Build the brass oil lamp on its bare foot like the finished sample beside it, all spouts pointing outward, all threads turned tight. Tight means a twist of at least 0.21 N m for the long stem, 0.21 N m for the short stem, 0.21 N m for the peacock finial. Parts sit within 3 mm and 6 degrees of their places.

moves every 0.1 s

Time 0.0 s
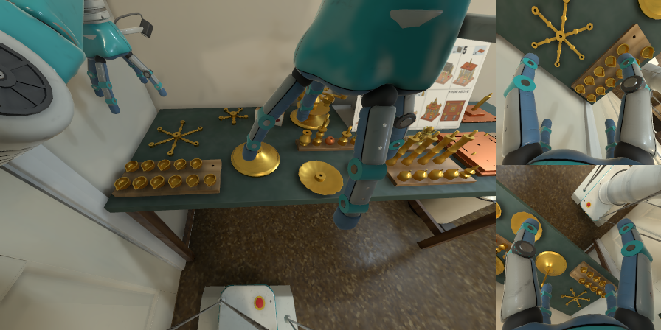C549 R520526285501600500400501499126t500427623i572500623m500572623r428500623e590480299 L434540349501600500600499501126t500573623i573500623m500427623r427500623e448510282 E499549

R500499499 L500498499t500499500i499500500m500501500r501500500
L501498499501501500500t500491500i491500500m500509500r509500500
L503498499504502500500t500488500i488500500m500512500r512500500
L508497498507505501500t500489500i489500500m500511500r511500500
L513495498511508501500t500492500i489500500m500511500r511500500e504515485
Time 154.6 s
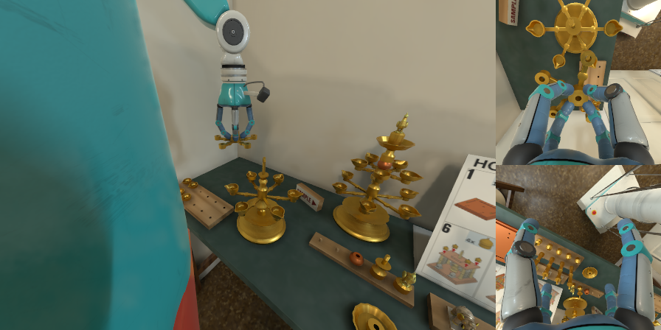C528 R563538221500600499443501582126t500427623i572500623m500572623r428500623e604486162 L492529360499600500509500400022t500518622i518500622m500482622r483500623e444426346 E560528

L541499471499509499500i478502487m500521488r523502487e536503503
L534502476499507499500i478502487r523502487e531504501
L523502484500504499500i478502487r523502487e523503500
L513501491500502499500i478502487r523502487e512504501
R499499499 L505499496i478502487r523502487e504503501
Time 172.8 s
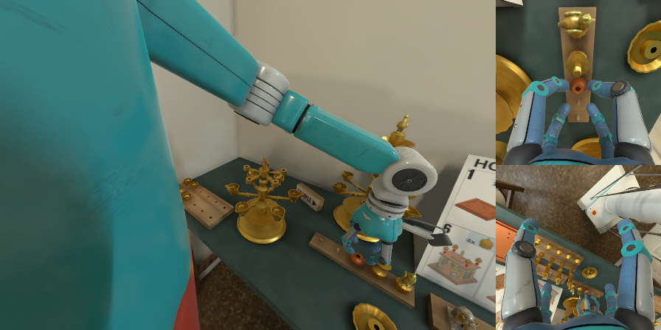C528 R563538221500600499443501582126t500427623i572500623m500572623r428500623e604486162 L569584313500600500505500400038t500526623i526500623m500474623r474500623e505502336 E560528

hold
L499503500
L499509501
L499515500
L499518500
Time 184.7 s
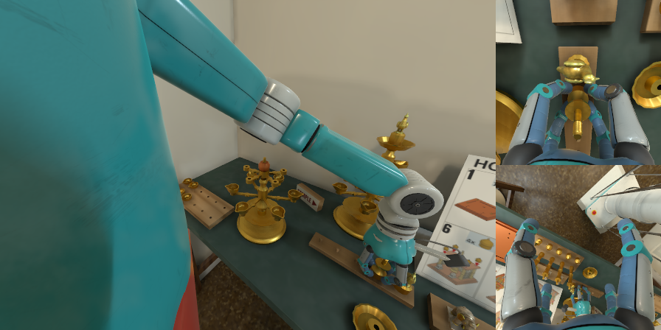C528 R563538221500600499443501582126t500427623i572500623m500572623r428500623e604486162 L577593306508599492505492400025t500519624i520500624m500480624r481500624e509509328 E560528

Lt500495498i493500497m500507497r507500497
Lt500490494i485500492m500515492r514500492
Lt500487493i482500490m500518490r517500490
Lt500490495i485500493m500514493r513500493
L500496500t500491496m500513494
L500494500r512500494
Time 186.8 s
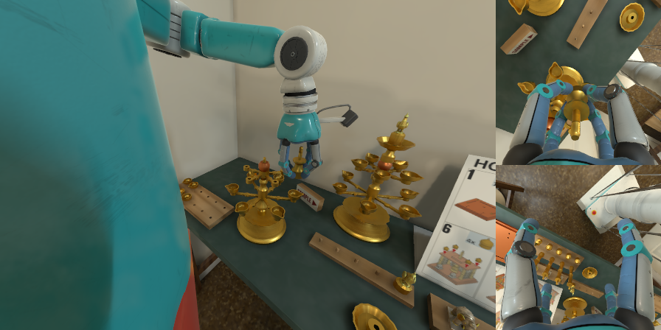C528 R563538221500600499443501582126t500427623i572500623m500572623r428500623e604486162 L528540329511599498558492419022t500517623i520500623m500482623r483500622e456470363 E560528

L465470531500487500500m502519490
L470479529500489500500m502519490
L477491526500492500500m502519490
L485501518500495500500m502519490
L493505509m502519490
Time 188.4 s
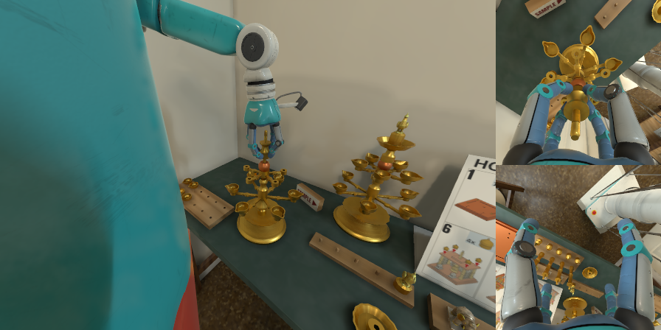C528 R563538221500600499443501582126t500427623i572500623m500572623r428500623e604486162 L512536346510599502574493433022t500517623i520500623m500482623r483500622e438460360 E560528

L500505499t501488494i479499489m503519490r516499492
L500504500t501488494i479499489m503519490r516499492
L499502500t501488494i479499489m504519490r516499492
Lt501488494i478499488m504519490r516499492
Lt501488494m504519490r516499492
Lt501488494i479499489m504519490r516499492
Lt501488494i479499489m504519490r516499492
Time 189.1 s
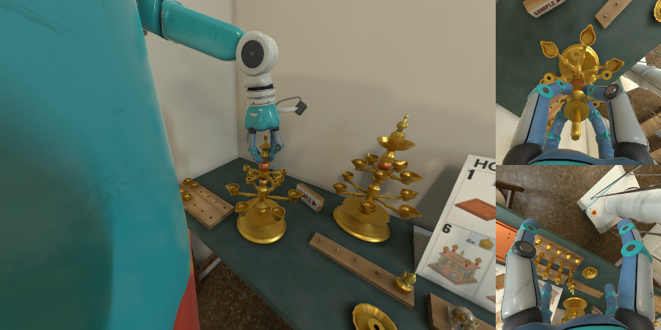C528 R563538221500600499443501582126t500427623i572500623m500572623r428500623e604486162 L512539346510599502574493433022t500517623i519500623m500482623r483500622e439461360 E560528

L499498500500503500500t501487494i478499488m504519490r516499492
L499498500500508500500t501487493i478499487m504520489r517499491
L499499500500517500500t501487493i477499487m504520489r516499491
L499498500500528500500t501487493i478499488m504520489r516499491
L499498500500539500500t501487494i479499489m504520490r516499492
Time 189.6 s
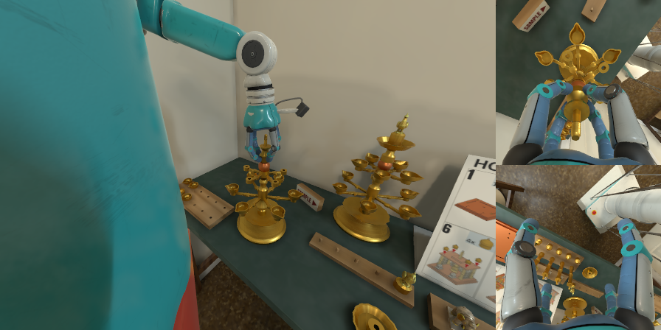C528 R563538221500600499443501582126t500427623i572500623m500572623r428500623e604486162 L512539346510599498548493412022t500517623i519500623m500482623r483500622e439461360 E560528

L499498501500549500500t501487494i479499489m504520490r516499492
L499498501500555500500t501488494i479499489m504520490r516499492e502498501
L499499501500556500500t501487493i479499488m504520489
L500499501500556500500t501487493i479499488m504520489r516499492
L500498501500557500500t501487493i479499488m504519489r516499492
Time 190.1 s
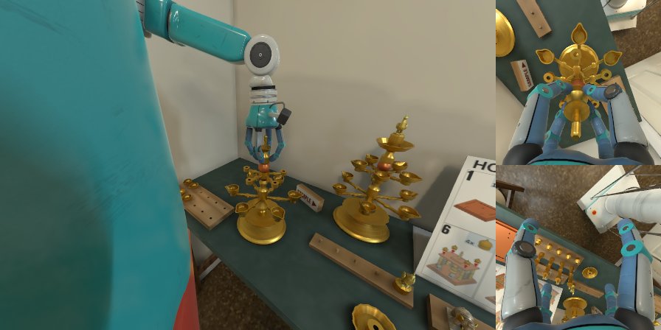C528 R563538221500600499443501582126t500427623i572500623m500572623r428500623e604487162 L512540347504599490450493414022t500517623i520500623m500482623r483500622e441462361 E560528

L500498500500557499500t501487493i479499488m504520489r516499492
L500499500500556499500t501488493i478499488m504520489r516499492
L500498500500556500500t501488493i478499488m504519489r516499492e510503502
L500498500501557500500t501488494i478499489m504519490r515499493
L500498499501557500500t501488494i478499488m505519489r515499492
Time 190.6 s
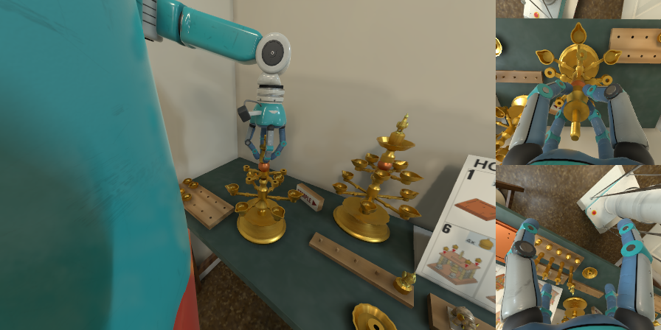C528 R563538221500600499443501582126t500427623i572500623m500572623r428500623e604487162 L512539347494599492400494503022t500517622i520500623m500482622r483500623e445464362 E560528

L500498499500556500500t501488494i478499488m505520489r515499492
L500498499500556500500t501488494i477499487m505520489r515499492
L500498499500556500500t501488494i478499487m505520489r515499492e506499501
L500498499500556500500t501488494i478499487m505520489r515499492
L499498498500556500500t501488494i478499488m505520489r515499492
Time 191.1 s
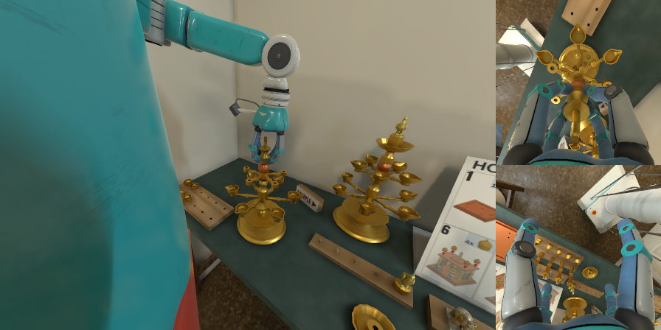C528 R563539221500600499443501582126t500427623i572500623m500572623r428500623e604487162 L512540347490599501454494589022t500517622i519500622m500482622r483500622e449466362 E560528

L499498498501556500500t501488494i479499488m505520489r515499492
L499498499501556500500t501488494i478499487m505520489r515499492
L499498499500557500500t501488494i478499488m505520489r515499492
L498498499500556500500t501488494i478499488m505520489r515499492
L498498499500556500500t501488494i479499488m505520489r515499492
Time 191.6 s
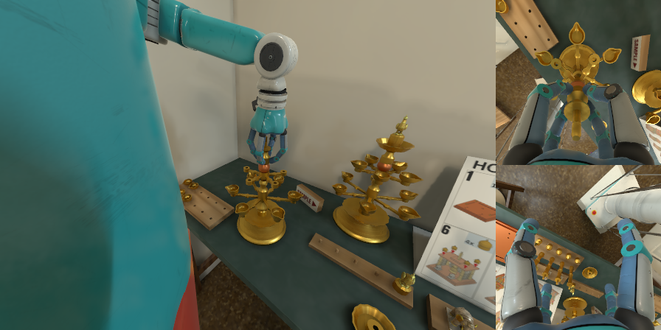C528 R563539221500600499443501582126t500427623i572500623m500572623r428500623e604487162 L512540346497599510555494583022t500517622i519500622m500482622r483500623e448465362 E560528

L498498499500556500500t501488494i478499487m505520489r515499492
L498498499500556500500t501488494i478499487m505520489r515499492e491490498
L498498499501556500500t501488494i478499488m505520489r515499492
L498498500501550500500t501488494i479499488m505520489r515499492
L498498500500539500500t501488494i479499488m505520489r515499492
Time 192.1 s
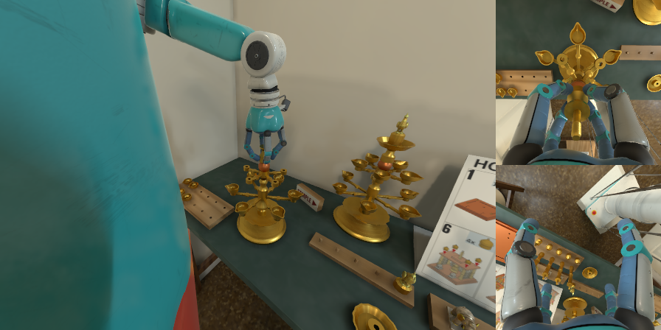C528 R563538221500600499443501582126t500427623i572500623m500572623r428500623e604486162 L512539346507599508600493499022t500517623i519500622m500482622r483500622e443461361 E560528

L499498500500524500500t501488494i478499488m505520489r515499492
L499498500500510500500t501488494i479499489m505520489r515499493
Lt501488494i479499488m505520489r515499492
Lt501488494i479499488m505520489r515499493
Lt501488494i478499488m505520489r515499493
L499499499t500494497i488499495m503511495r508499497
L499499499500499500500t500499500i499500500m500501500r501500500
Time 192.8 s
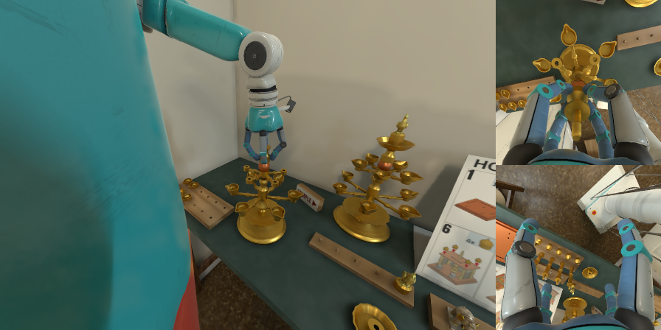C528 R563538221500600499443501582126t500427623i572500623m500572623r428500623e604486162 L512539346508599507599493485022t500518623i519500622m500482622r483500623e442460361 E560528

L500498500499493500500t500501500i501500500m500499500r499500500
L500499500498485500500t500502500i502500500m500497500r497500500
L500499500496472500500t500503499i502500499
L499499501495457501500
L499498501494448502500t500502500i501500500m500499500r497500500
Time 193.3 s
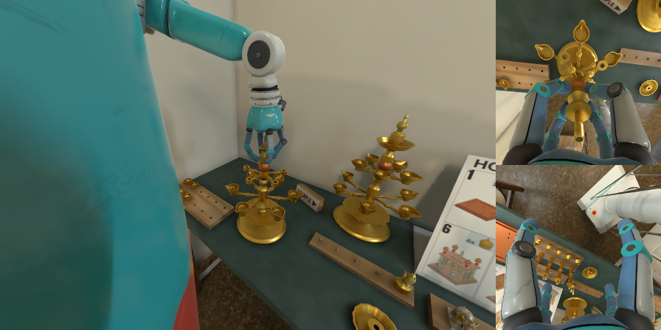C528 R563538221500600499443501582126t500427623i572500623m500572623r428500623e604486162 L512539346504600504596495528029t500521622i522500622m500479623r480500623e443461361 E560528

L500498500495446502500m500498500
L500499500496446502500
L500499500498446501500t500501500r498500500e504499500
L499498500499445500500
L499498500500445500500
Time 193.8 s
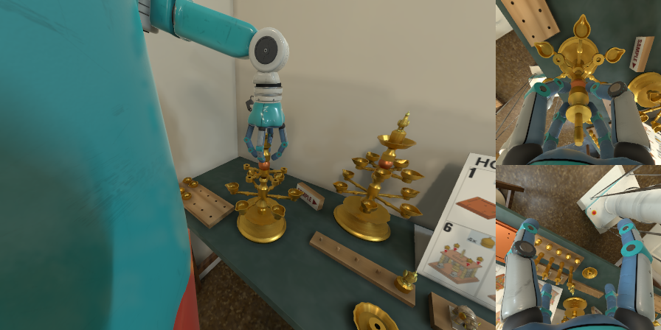C528 R563537221500600499443501582126t500427623i572500623m500572623r428500623e604486162 L512538346500600499525500597032t500523623i523500623m500477623r477500623e444460361 E560528

L499498500500445500500i501500500
L500499499500445500500
L500499499500445500500
L500499500500445500500
L499499500500445500500
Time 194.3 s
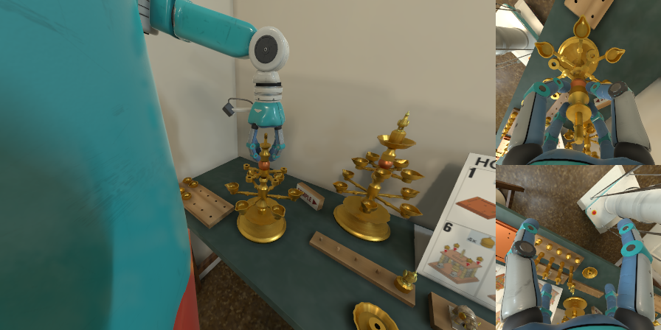C528 R563537221500600499443501582126t500427623i572500623m500572623r428500623e604486162 L512538346500600500429500571032t500523623i524500623m500477623r477500623e444461361 E560528

L499499500500445500500
L499499499500445500500
L500499500500445500500e500498501
L499499500500445500500
L499499499500445499500
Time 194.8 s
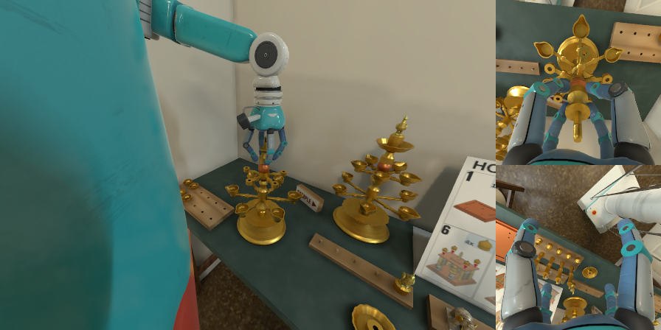C528 R563539221500600499443501582126t500427623i572500623m500572623r428500623e604487162 L512540347500600500403500475032t500523623i524500623m500477623r477500623e444464361 E560528

L499499499500446499500
L500498500500446500500
L500499500499445500500
L500499499500445500500e501499500
L499498499500445500500
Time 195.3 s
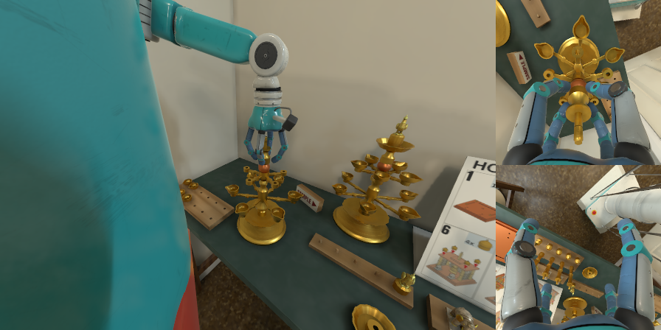C528 R563538221500600499443501582126t500427623i572500623m500572623r428500623e604487162 L512540346500600500473500404032t500523623i524500623m500477623r477500623e444464361 E560528

L499498499500445500500
L499498500500445500500
L499499500500445500500
L500499500500451500500
L500499500500462500500
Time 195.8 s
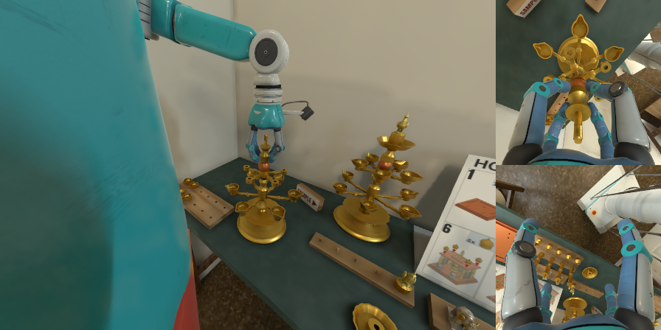C528 R563538221500600499443501582126t500427623i572500623m500572623r428500623e604486162 L512539346500600500567500425032t500523623i524500623m500477623r477500623e444464361 E560528

L499499499500476500500
L499499499500490500500
hold
hold
L500499500500501499500t500496500i496500500m500504500r504500500
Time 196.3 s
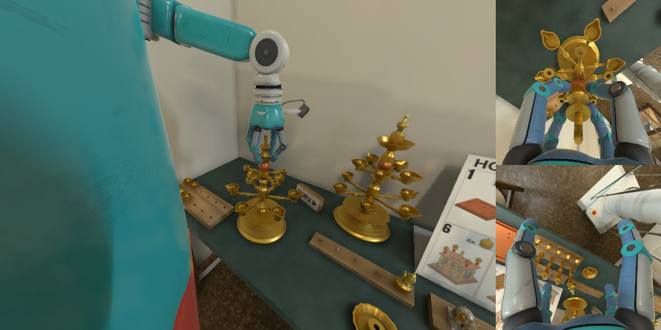C528 R563538221500600499443501582126t500427623i572500623m500572623r428500623e604486162 L512539346500600499581500441032t500523623i524500623m500477623r477500623e444464361 E560528

L500498500500503499500
L499498499500506500500i496500500r504500500
L499499499500509500500t500496500i496500500m500504500r505500500
L500499500500517500500i496500500m500504500r505500500
L499499500500527500500t500501500i498500500m500499500r505500500e501496500
